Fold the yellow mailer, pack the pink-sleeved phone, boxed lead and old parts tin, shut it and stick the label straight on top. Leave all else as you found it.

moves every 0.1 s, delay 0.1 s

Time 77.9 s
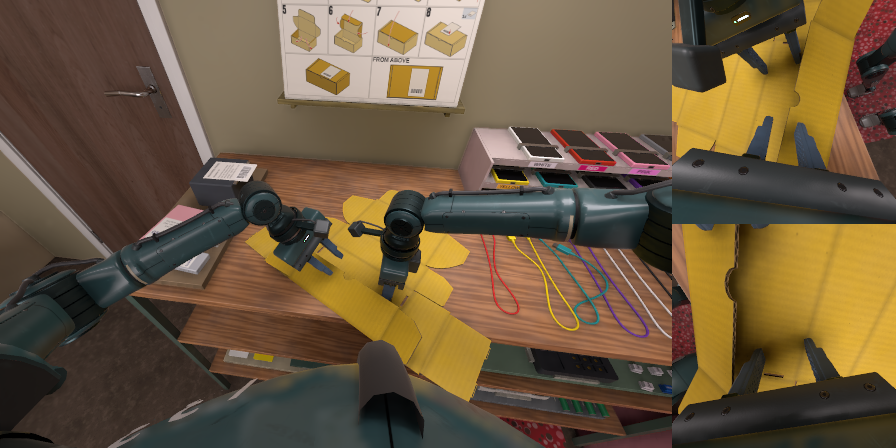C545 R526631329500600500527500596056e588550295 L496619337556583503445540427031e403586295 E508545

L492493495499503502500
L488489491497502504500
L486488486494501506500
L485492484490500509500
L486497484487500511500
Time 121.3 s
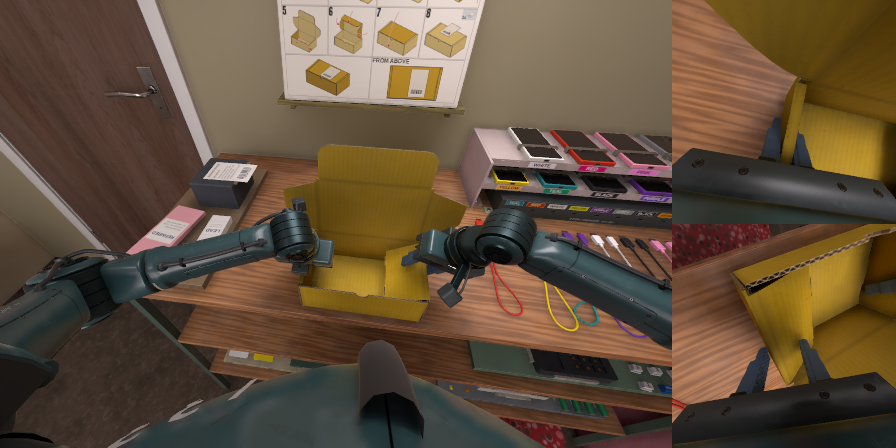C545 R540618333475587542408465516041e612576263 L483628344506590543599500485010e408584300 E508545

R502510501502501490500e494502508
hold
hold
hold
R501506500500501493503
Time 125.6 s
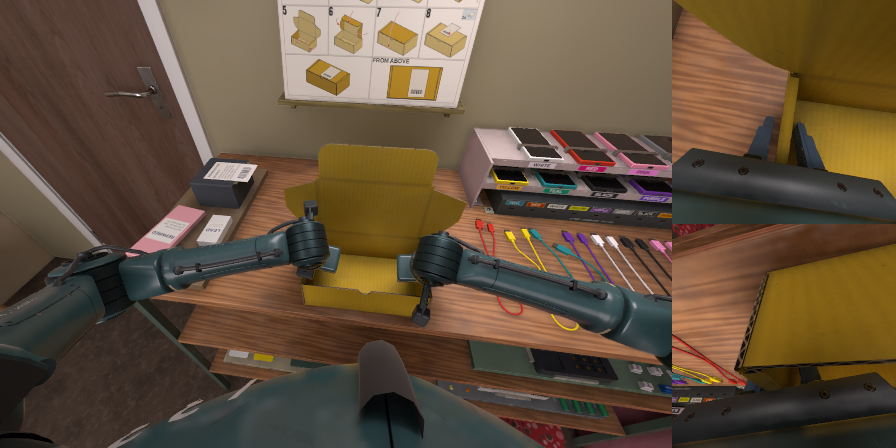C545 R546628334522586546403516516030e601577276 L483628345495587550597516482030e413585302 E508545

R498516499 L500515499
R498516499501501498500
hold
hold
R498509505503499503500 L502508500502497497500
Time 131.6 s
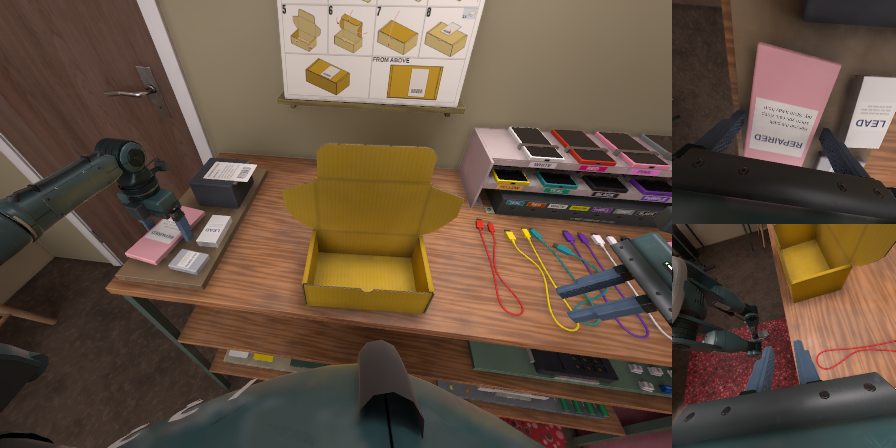C545 R583595298436576510515500599028e631542219 L394624365500600500595500469104e384565291 E508545

hold
L500500500500500500497
hold
L500500500500500500497
hold
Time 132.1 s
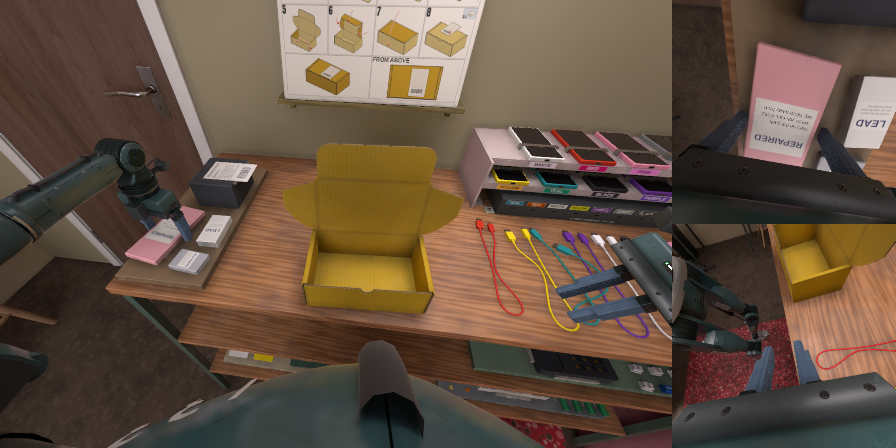C545 R583595298436576510515500599028e631542219 L394624365500600500595500469095e384565291 E508545

L500500500500500500497
hold
L500500500500500500497
hold
L500500500500500500497
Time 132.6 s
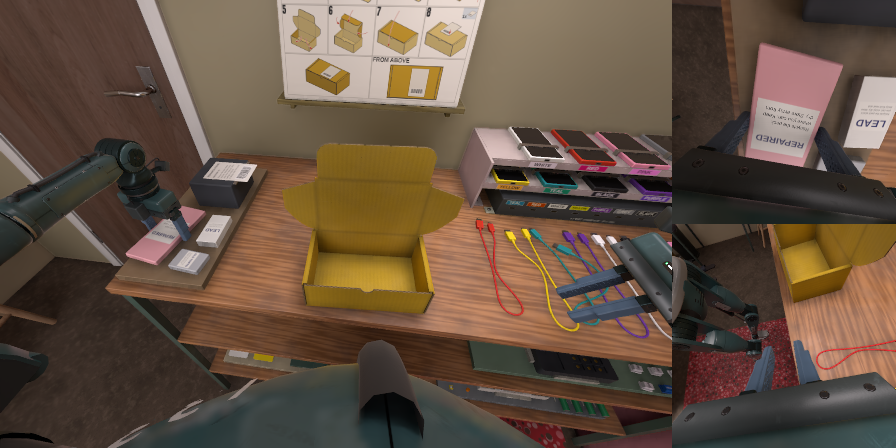C545 R583595298436576510515500599028e631542219 L394624365500600500595500469089e384565291 E508545

hold
L500500500500500500497
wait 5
L500488500500500500497
L500468501
L501453501
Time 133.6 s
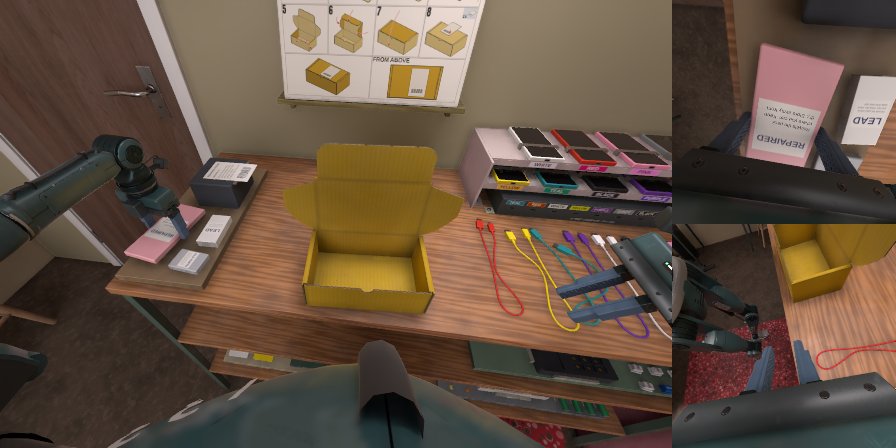C545 R583595298436576510515500599028e631542219 L394621365500600500595500469086e384565291 E508545

L502451499
L509460495500503500500
L521475489500509500500
L532488483500515500500e494496494
L539496479500517500500e494498493
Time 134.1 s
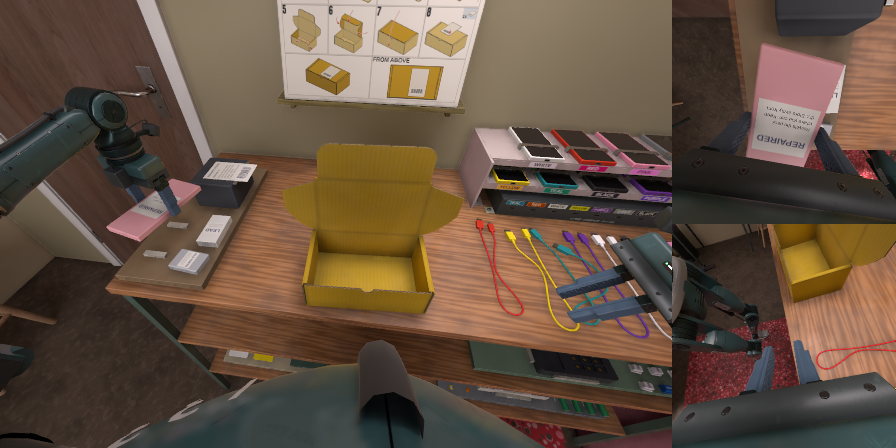C545 R583595298436576510515500599028e631542219 L401601361500600501592500460086e381559291 E508545

L543499478501517500500
L543500477501518500500
L543500477500518500500
L543500478500518500500
L543500478500518500500
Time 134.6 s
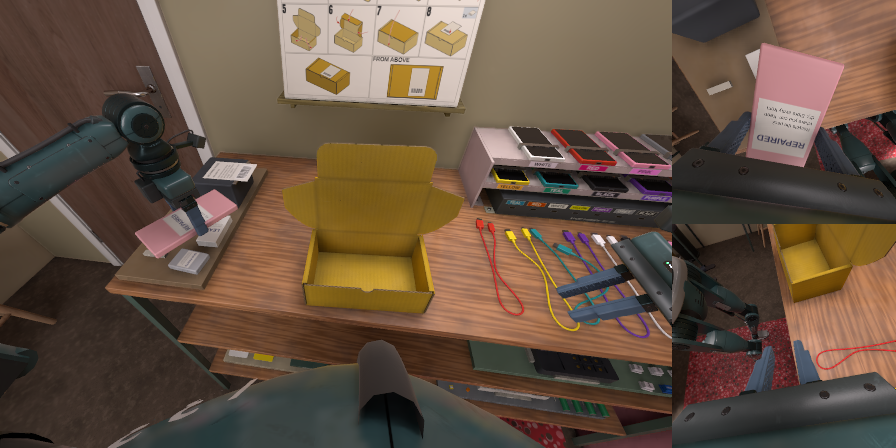C545 R583594298436576510515500599028e631542219 L424600349499600502573502432086e380559289 E508545

L543500477500518500500
L543500478500518500500
L544499479500518500500
L544500481501517500500e518505517
L544501484501517500500e520498520
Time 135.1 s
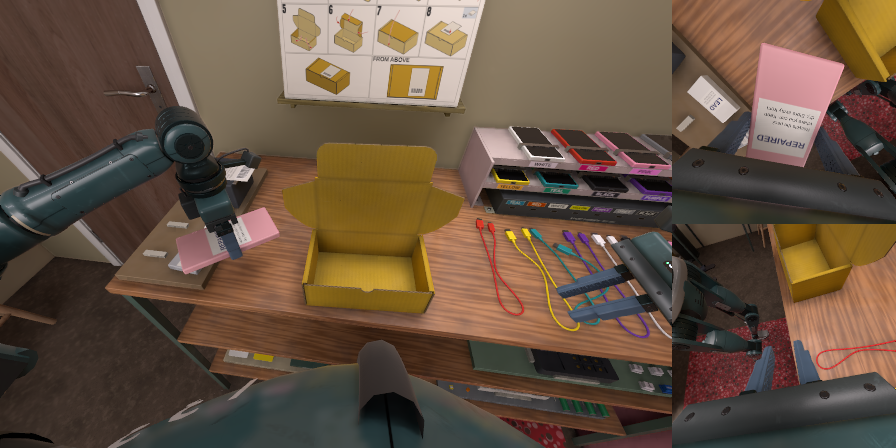C545 R583594298436576510515500599028e631542219 L447600336499600503546503411086e386563294 E508545

L545501488500516500500e525499523
L547501491500514500500e530498525
L548503495500512500500e533496525
L548504500501510500500e538499524
L549504502501510500500e543502522
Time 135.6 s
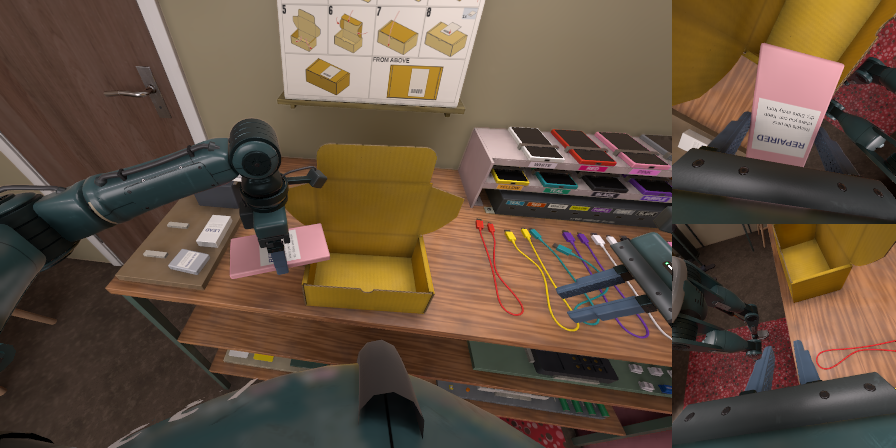C545 R583595298436576510515500599028e631542219 L473602331500600504520504402086e401563307 E508545

L549504503500511500500
L549504504500511500500
L549504504501510500500
L550504504501510500500
L550504504501511500500
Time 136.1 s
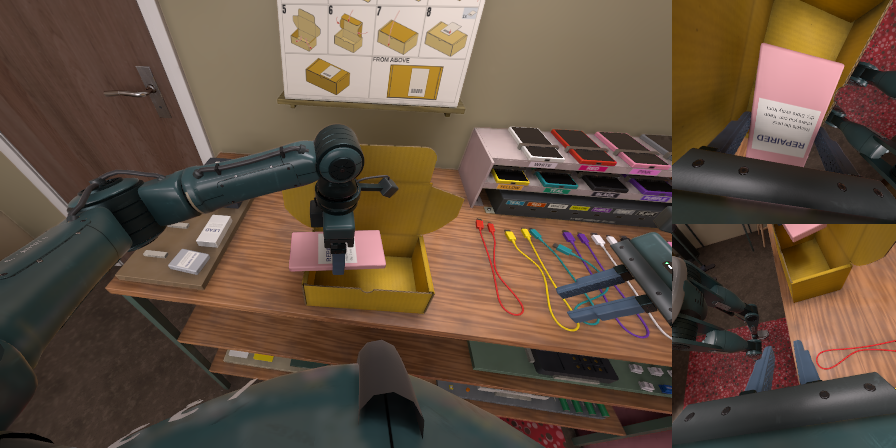C545 R583595298436576510515500599028e631542219 L500604333500600505501505400086e426564316 E508545

L538503503501508500500
L517501501
L503500500500501499500
hold
L499500500
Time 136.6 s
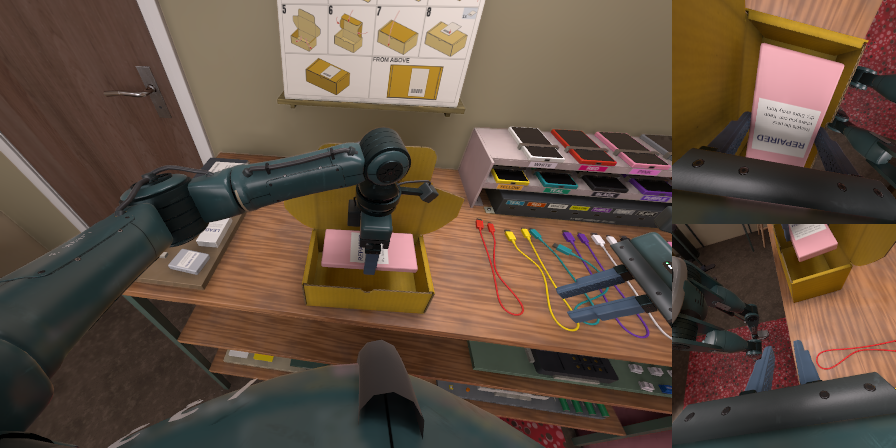C545 R583594298436576510515500599028e631542219 L513606334500600505491505401086e441563318 E508545

L499507501
L498520502
R500500500 L498530501
L500532500
L501531500
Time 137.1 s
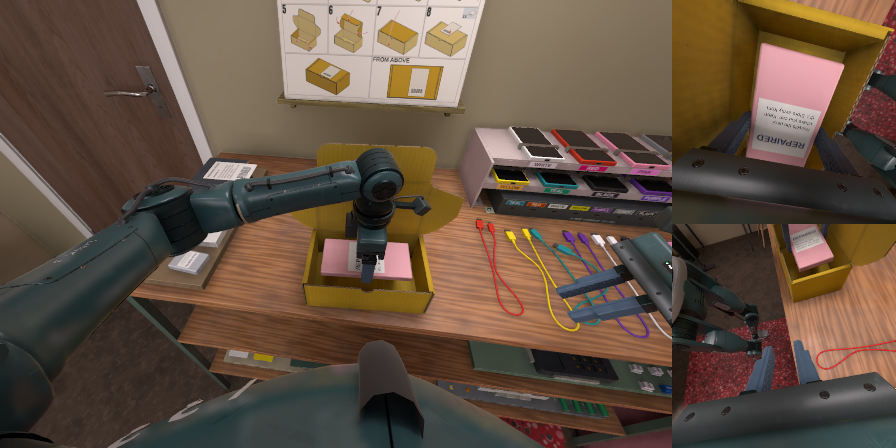C545 R583595298436576510515500599028e631542219 L512615334501600505491505401086e440567317 E508545

L500531500
L500526500
L500516500
L500509500
L500507500
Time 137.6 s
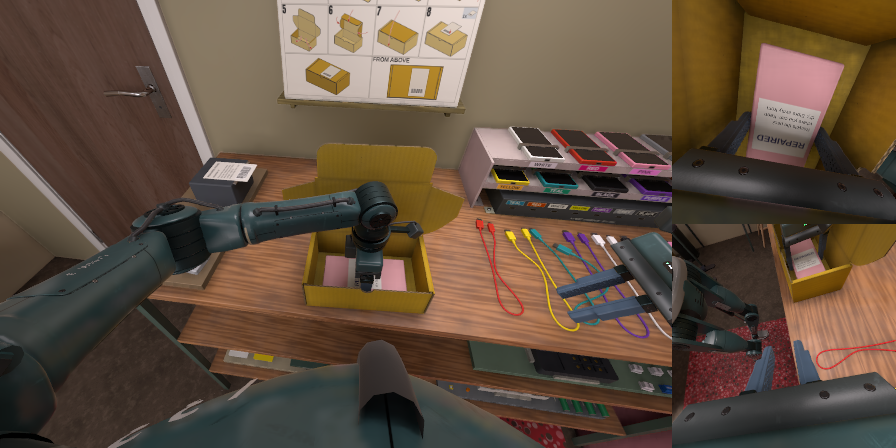C545 R583595298436576510515500599028e631542219 L513629334501600505491505401086e440573314 E508545

L500505500
L500502500
L500502500500500500510
L500502500500500500508
hold
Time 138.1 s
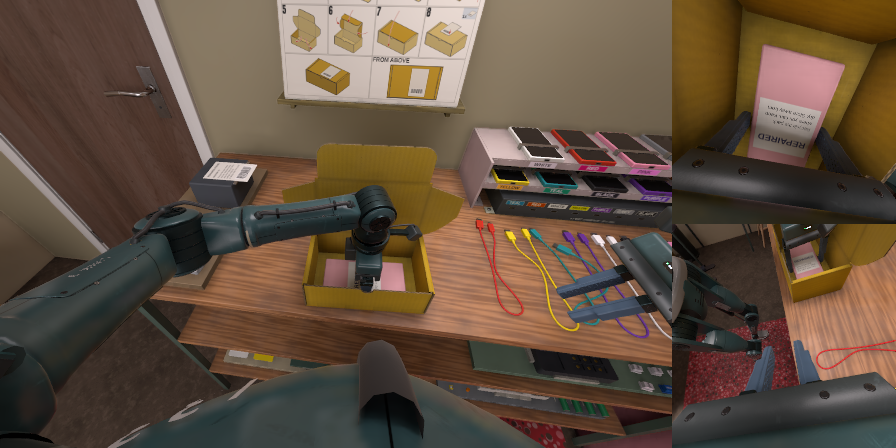C545 R583595298436576510515500599028e631542219 L513630334501600505491505401094e440574314 E508545

hold
L499493500501500500500
L499477500
L500465500e498482508
L500462500
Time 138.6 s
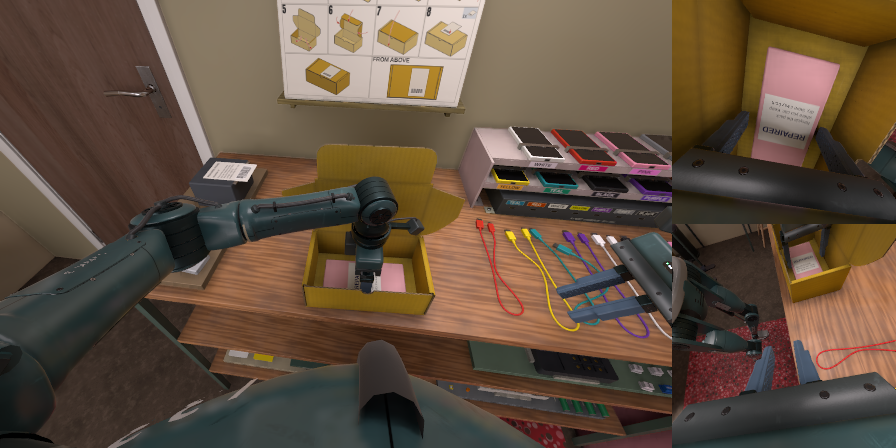C545 R583595298436576510515500599028e631542219 L512624334501600505491505401094e440573314 E508545

L500462500
L500462500
L489470499500496500497
L469485497499490500500
L454495497499486500497
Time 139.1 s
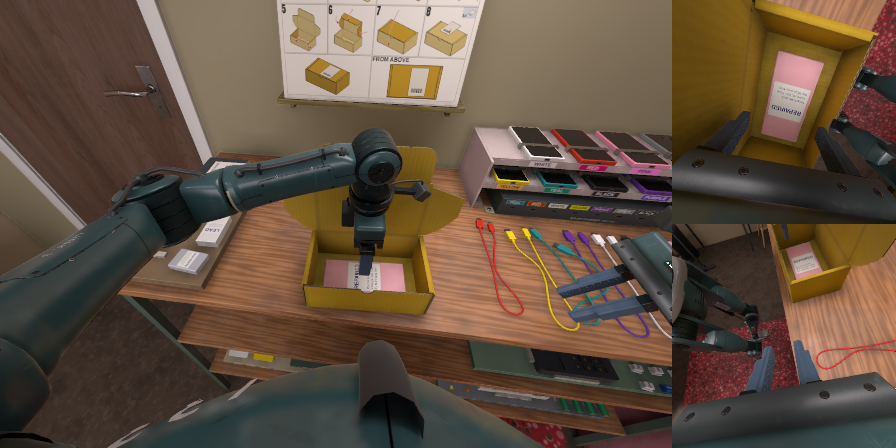C545 R583594298436576510515500599028e630542219 L509605334501600506495506400091e438563318 E508545

L450498497499485500500
L451497496499485500497
L452497496499485500500
L452497498499485499497
L452498500499485500500e458494481
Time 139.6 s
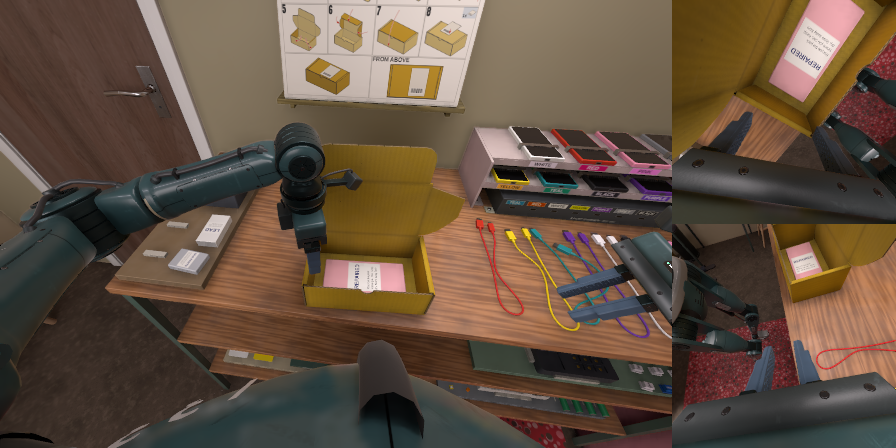C545 R583594298436576510515500599028e631542219 L482603332500600504524504403082e414565313 E508545

L455498503499485500497
L459498507500485500500
L463499511499484500497
L468499513499483500500
L472500515500483500500
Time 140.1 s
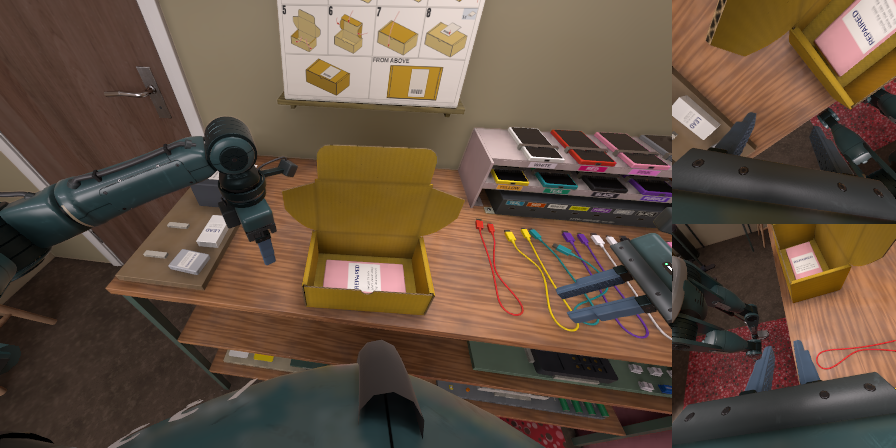C545 R583595298436576510515500599028e631542219 L459603336500600503552503414076e395562303 E508545

L474500517500483500500
L474500520499483500500
L474501521499482500500
L475501521500482500497
L475500521500483500500
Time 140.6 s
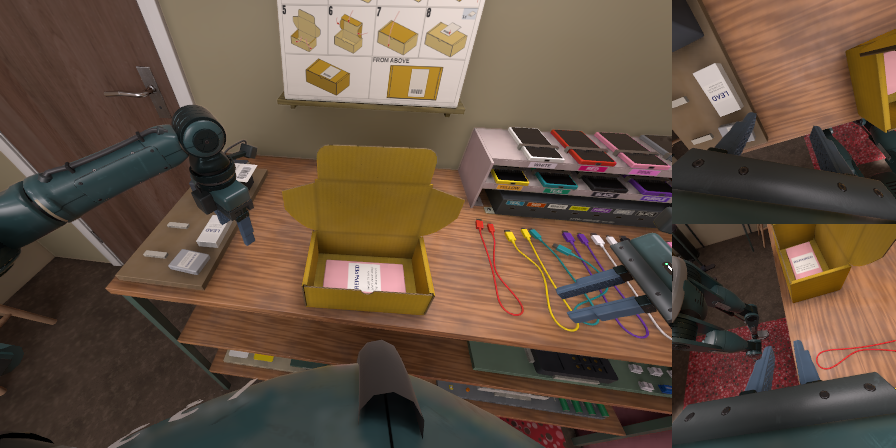C545 R583595298436576510515500599028e631542219 L445603346499600502577502436076e389561298 E508545

L475500522500483499500
L475500522500483499500
L476501521500483500500
L476501521500482500500
L478503520500482500500
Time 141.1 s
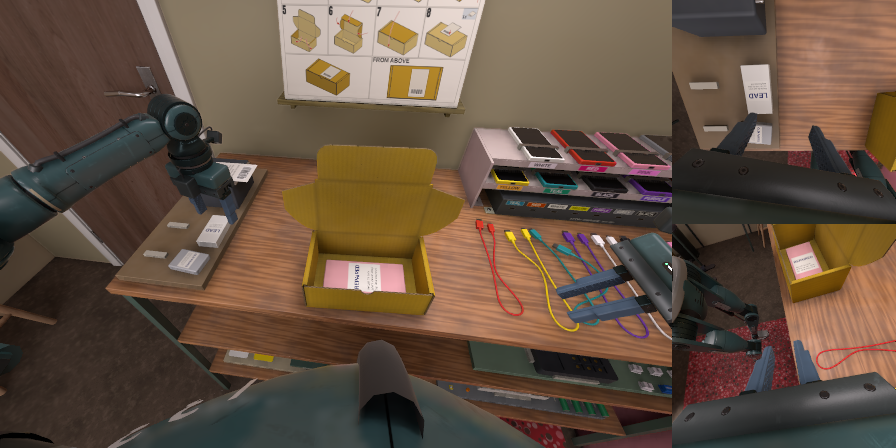C545 R583595298436576510515500599028e631542219 L431603358500600501594500465073e388560298 E508545

L481505517500483500500
L485512513500487500500
L488520510500494500500e502502502
L492528507
L496532503
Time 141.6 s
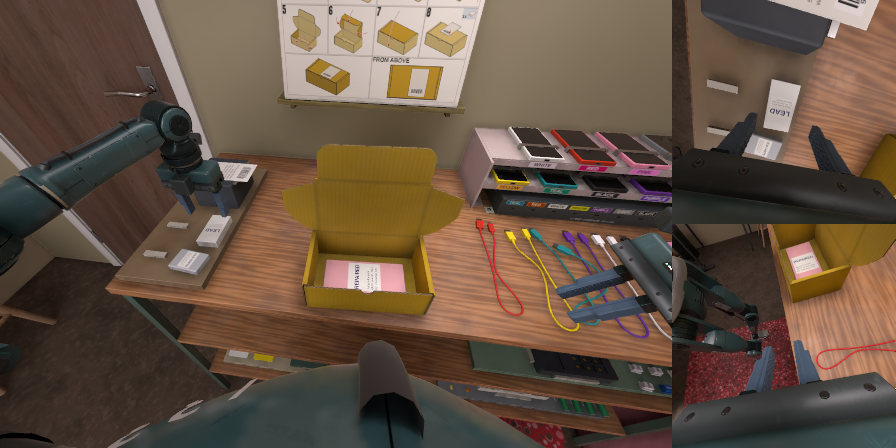C545 R583595298436576510515500599028e631542219 L422610366500600500599500487073e390560299 E508545

L499528500500500500500
L500513500
hold
hold
hold
hold
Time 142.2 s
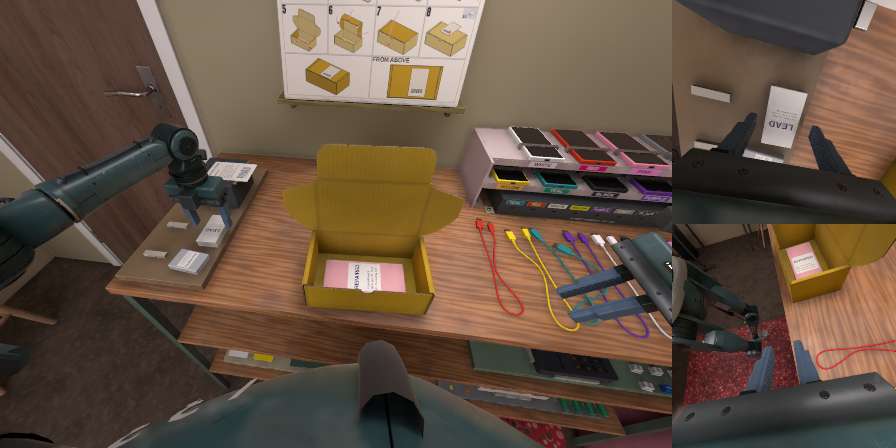C545 R583595298436576510515500599028e631542219 L422619367500600500599500487073e391563299 E508545

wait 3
L500506499
L499512498500500500497
L499515498
L500514499500499500500
L500508500
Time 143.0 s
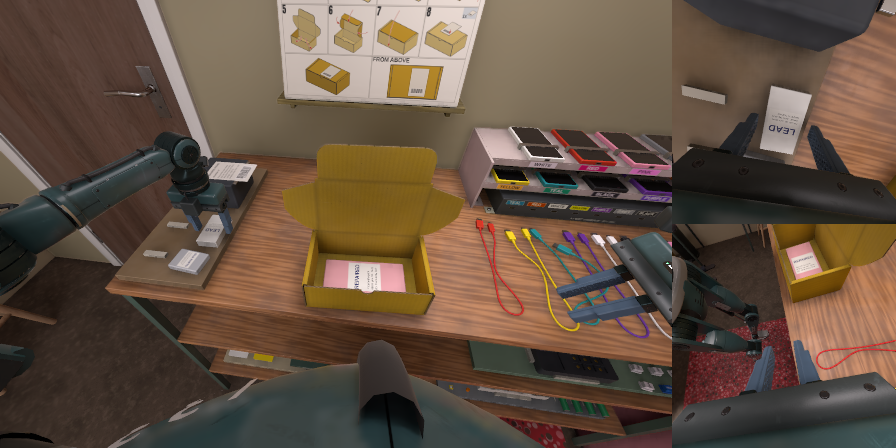C545 R583594298436576510515500599028e631542219 L422623366500600500599500487070e391565298 E508545

L500503500
hold
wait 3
L500500500500500500497
L500500500500500500496
L500500500500500500497
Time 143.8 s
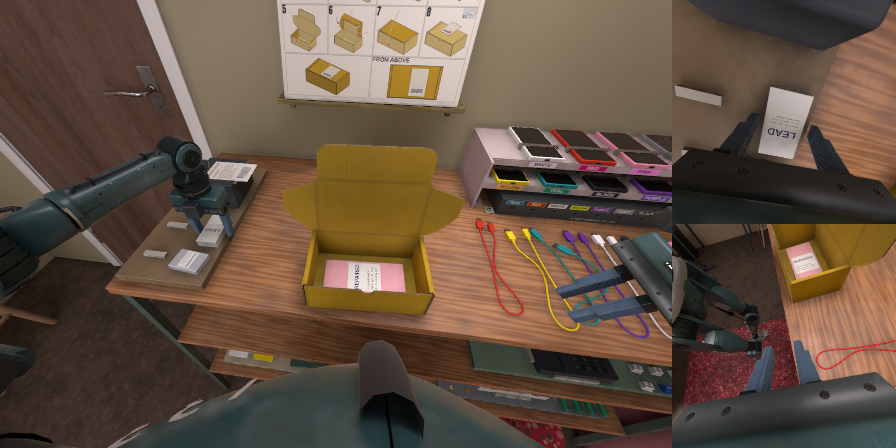C545 R583595298436576510515500599028e631542219 L422625366500600500599500488067e391566298 E508545

hold
L500500500500500500497
hold
L500500500500500500497
hold
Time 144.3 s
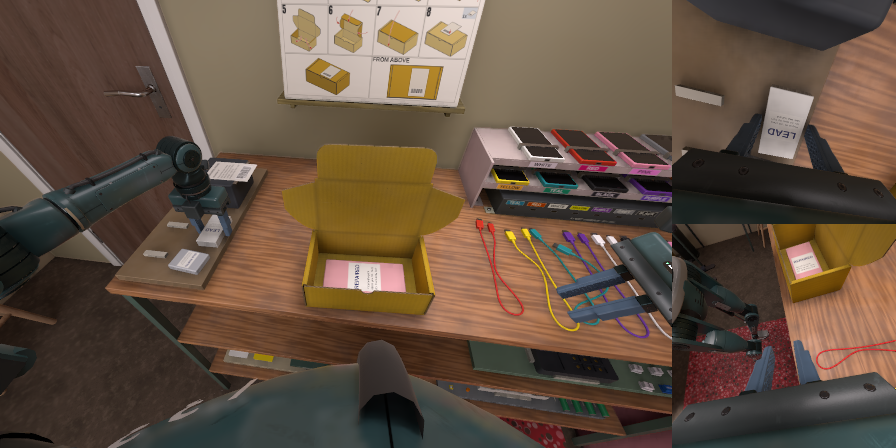C545 R583595298436576510515500599028e631542219 L422625366500600500599500488061e391566298 E508545

L500500500500500500497
hold
L500500500500500500497
hold
L500500500500500500497
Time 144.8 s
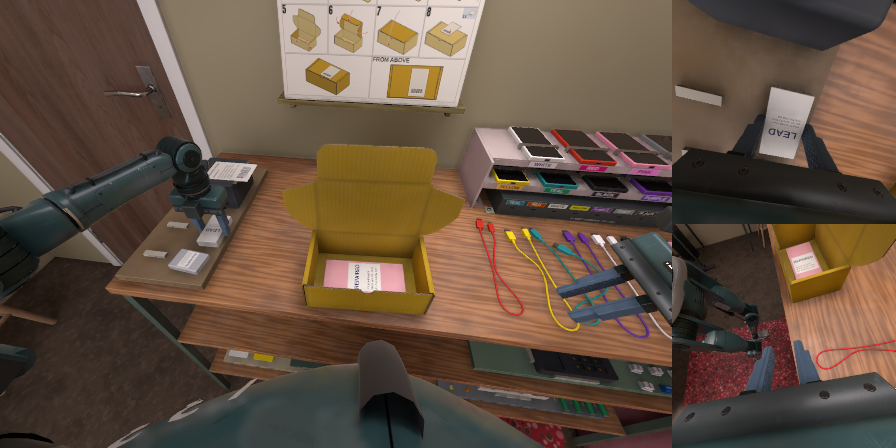C545 R583595298436576510515500599028e631542219 L422625366500600500599500488052e391566298 E508545

hold
L500500500500500500497
hold
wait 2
L500488500
L500468500
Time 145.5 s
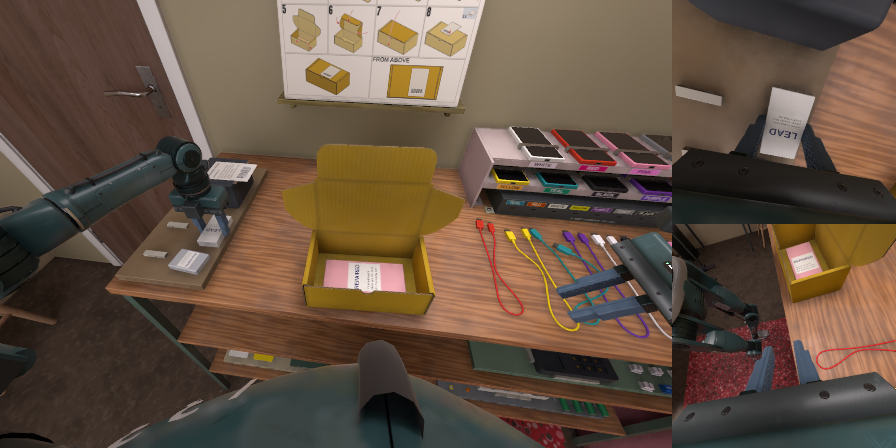C545 R583595298436576510515500599028e631542219 L422625366500600500599500488048e391566298 E508545

L501454500
L501451499
L507460494
L516473485
L525486475e494495496
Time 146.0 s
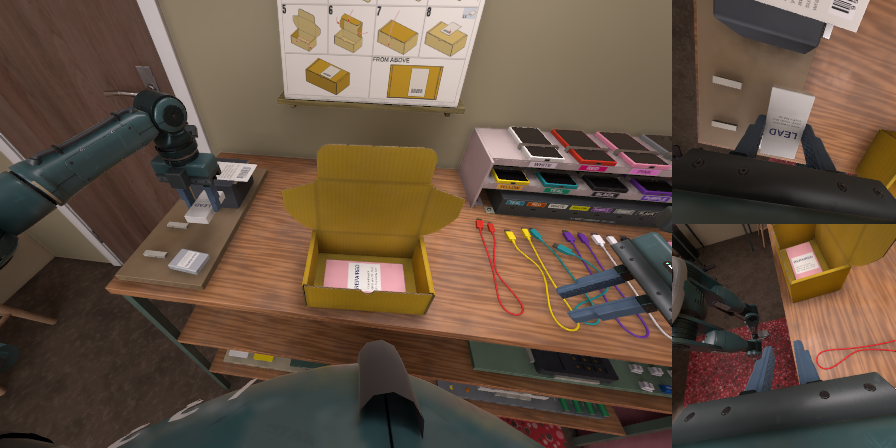C545 R583595298436576510515500599028e631542219 L424602364500600500599500488048e389559299 E508545

L532495469500499500500
L535499466
L536501466
L536501467
L537501467499499499500
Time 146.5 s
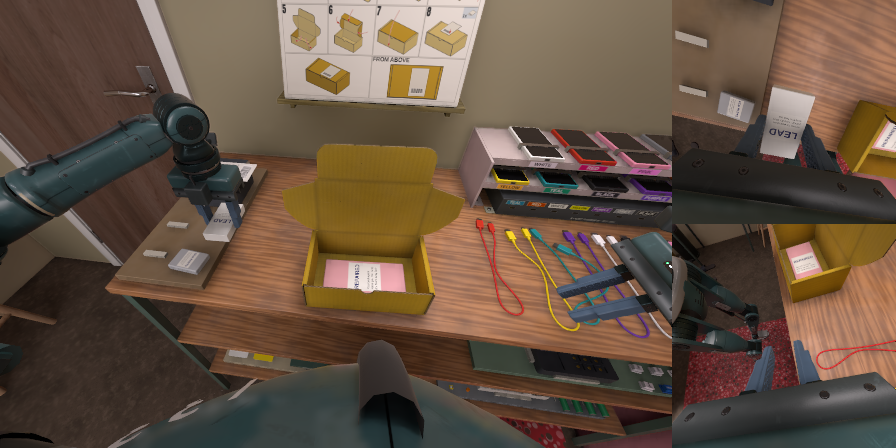C545 R583594298436576510515500599028e631542219 L442600346500600500599500488048e387559297 E508545

L538500470
L539501475500499500500
L541503482e521502517
L543504489e525496521
L545504495e532500522
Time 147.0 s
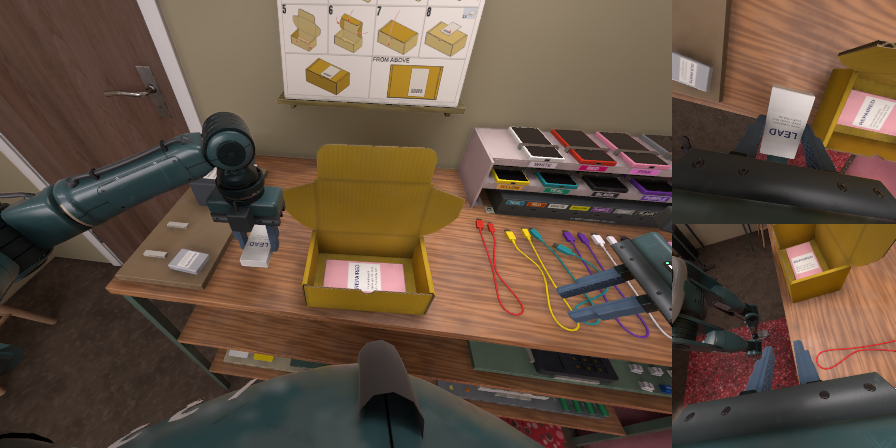C545 R583594298436576510515500599028e631542219 L463601333499600500600501490048e395563303 E508545

L547505500e538503522
L548505504e538497521
L548505505500499499500e541495519
L548505506e543497516
L549506506
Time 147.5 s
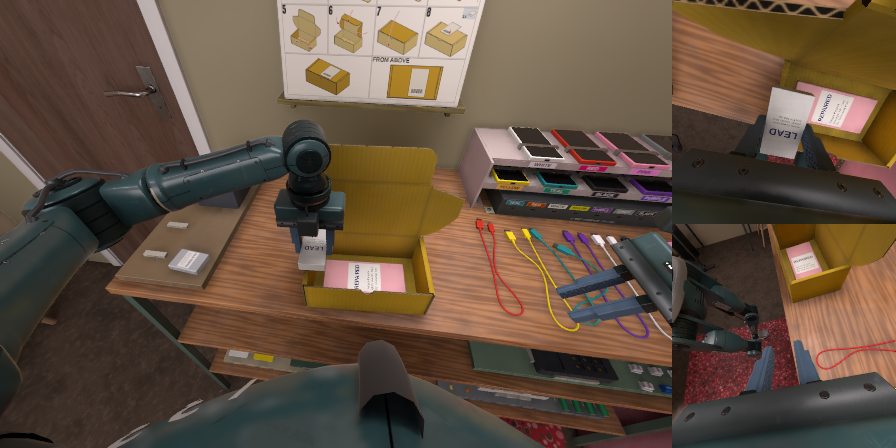C545 R583595298436576510515500599028e631542219 L489604333500600500600500491048e416562314 E508545

L538505504
L517502502
hold
hold
L500500500
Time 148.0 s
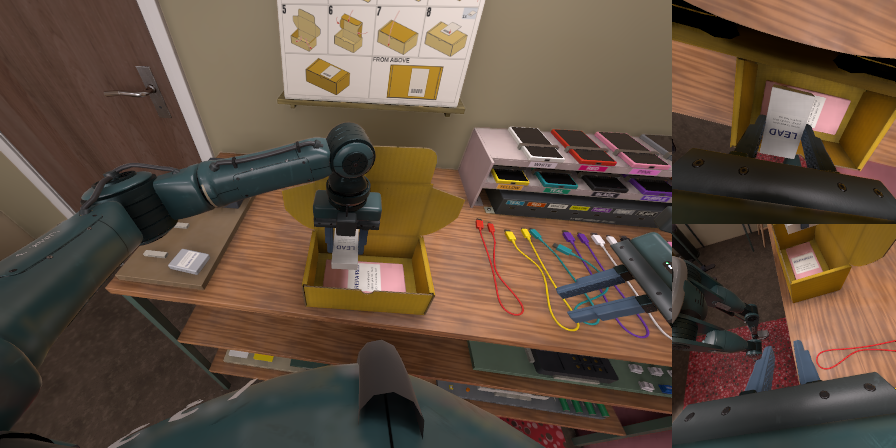C545 R583594298436576510515500599028e631542219 L502606335500600500600500491048e430562318 E508545

L500508498
L499523494
L498534493
L499537496
L500531499
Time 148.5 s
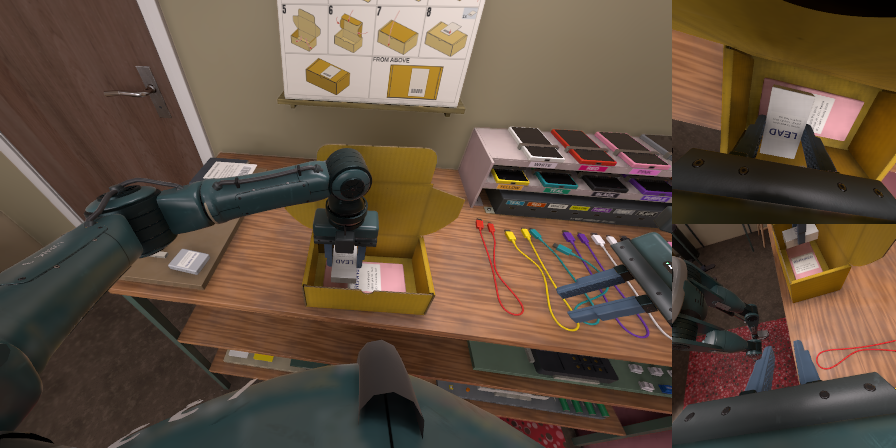C545 R583595298436576510515500599028e631542219 L501616333500600500600500491048e429566316 E508545

L500519500
L500510500
L500507500
L500506500
hold
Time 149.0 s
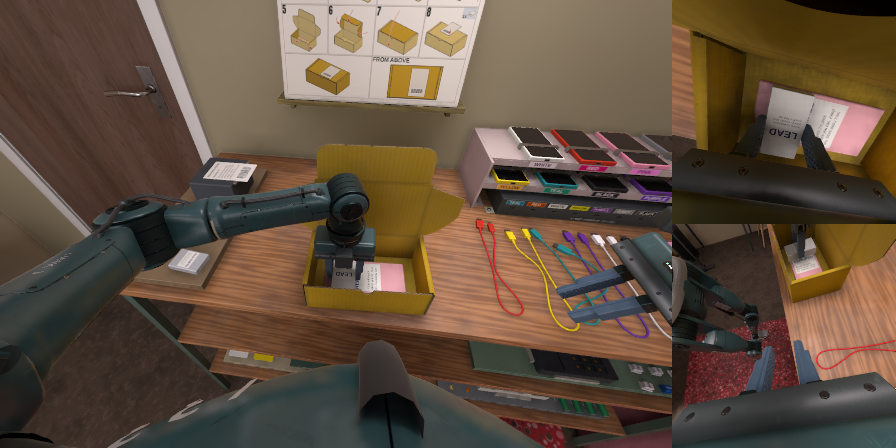C545 R583595298436576510515500599028e631542219 L501625333500600500600500491048e429571314 E508545

L500500500500500500511
hold
hold
hold
L500490500
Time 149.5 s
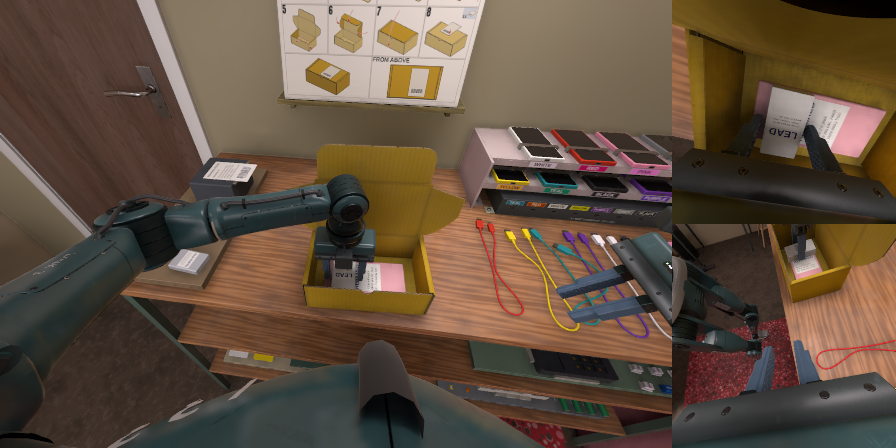C545 R583595298436576510515500599028e631542219 L501626333500600500600500491059e429572314 E508545

L500471500
L500458500
L500455500e501477508
L488464499500500500530
L468481498500501500500
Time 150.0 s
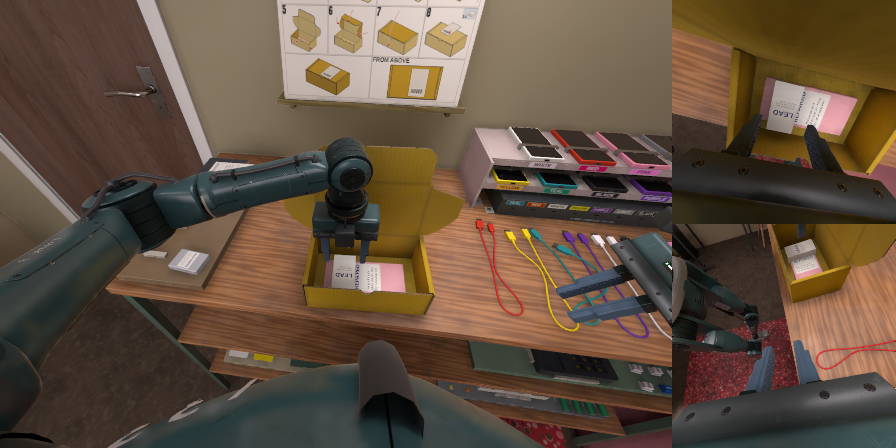C545 R583595298436576510515500599028e631542219 L501608332501600500600500491060e429565317 E508545

L454493497500502500500
L449496496499502501500
L450496497499502501500
L451497498500502500500
L450498500500502500500
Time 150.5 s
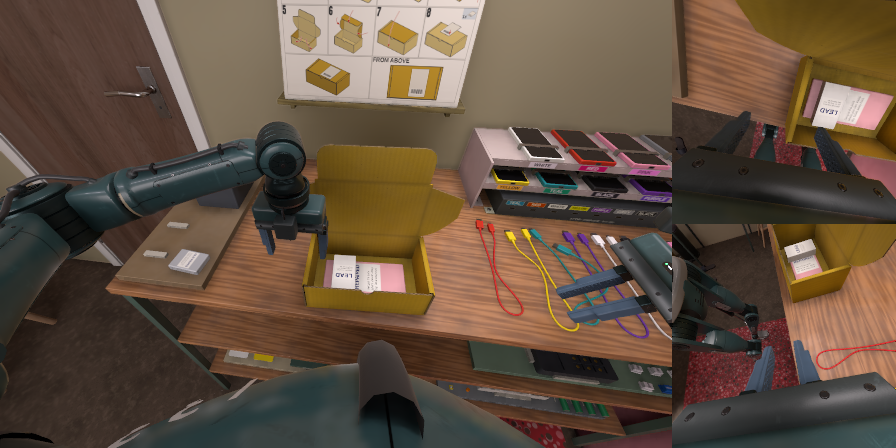C545 R583595298436576510515500599028e631542219 L475603331500600500599500488089e408561311 E508545

L450498502500503500500
L451498505499503501500
L452499508499503501500
L451500510500503500500
L451501512500503500500e475487475
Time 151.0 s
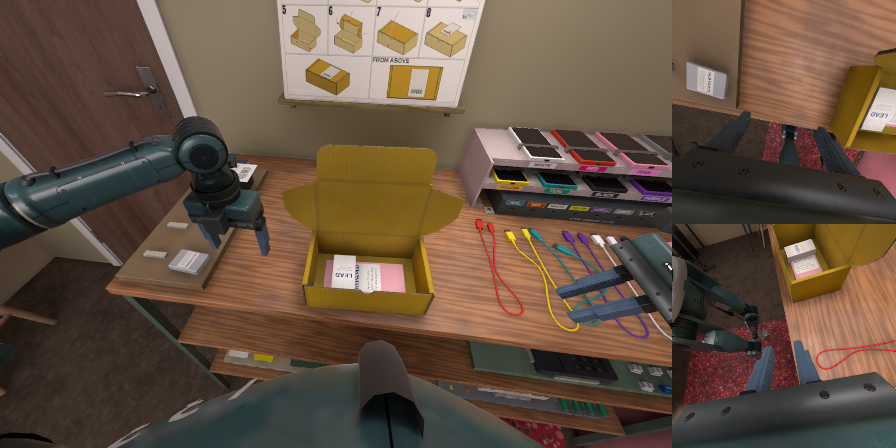C545 R583595298436576510515500599028e631542219 L448602334500600500598500482089e387557297 E508545

L451501513500503501500
L452500513500503501500
L454502512500503500500
L458506511500503500500
L467513509
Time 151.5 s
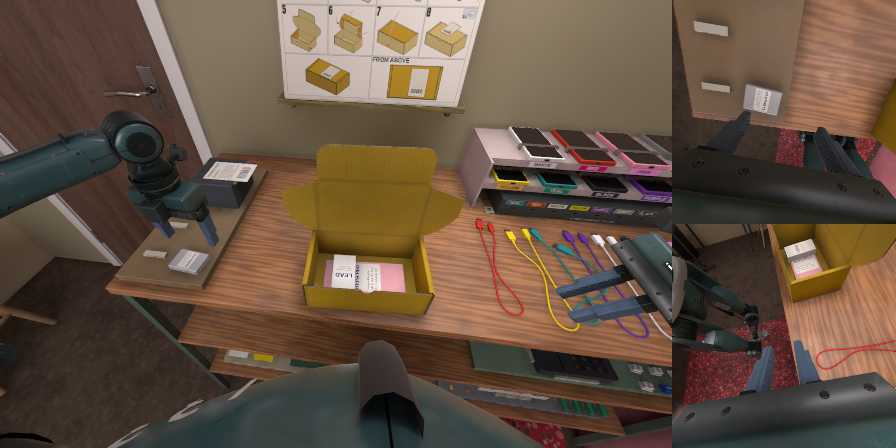C545 R583595298436576510515500599028e631542219 L422603341501600500597499476089e375552285 E508545

L478520506500501501500
L487528503
L495533501
L500528500
L500513500
